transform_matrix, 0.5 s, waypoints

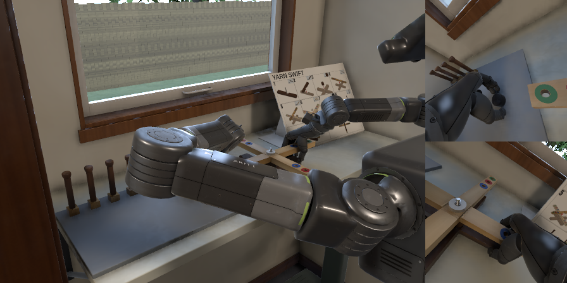R 539 -117 899, -1 18 -98, 99 10 0, 30, tips 15 23 124, 21 68 125, 4 69 125, -13 68 121, -27 65 109. L 515 266 909, 0 0 -100, -88 -48 0, 44, tips 15 -17 124, 23 -76 126, 6 -76 125, -10 -40 66, -21 -39 60. Base. Camera -246 672 1406, 79 -48 -37, -52 -85 -1
right matrix: -0.102 0.995 -0.015 0.539 0.979 0.103 0.176 -0.117 0.177 0.003 -0.984 0.899; gripper: 0.030; thumb: 0.015 0.023 0.124; index: 0.021 0.068 0.125; middle: 0.004 0.069 0.125; ring: -0.013 0.068 0.121; little: -0.027 0.065 0.109
left matrix: 0.476 -0.879 -0.001 0.515 -0.879 -0.476 -0.005 0.266 0.004 0.003 -1.000 0.909; gripper: 0.044; thumb: 0.015 -0.017 0.124; index: 0.023 -0.076 0.126; middle: 0.006 -0.076 0.125; ring: -0.010 -0.040 0.066; little: -0.021 -0.039 0.060
base: 0.000 0.000 0.000

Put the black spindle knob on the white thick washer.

right matrix: -0.099 0.995 -0.013 0.539 0.979 0.100 0.175 -0.117 0.176 0.005 -0.984 0.899; gripper: 0.015; thumb: 0.017 0.057 0.112; index: 0.020 0.048 0.119; middle: 0.005 0.059 0.121; ring: -0.012 0.064 0.120
left matrix: 0.477 -0.879 -0.001 0.515 -0.879 -0.477 -0.005 0.266 0.004 0.003 -1.000 0.909; gripper: 0.026; thumb: 0.015 -0.025 0.124; index: 0.023 -0.065 0.126; middle: 0.006 -0.066 0.125
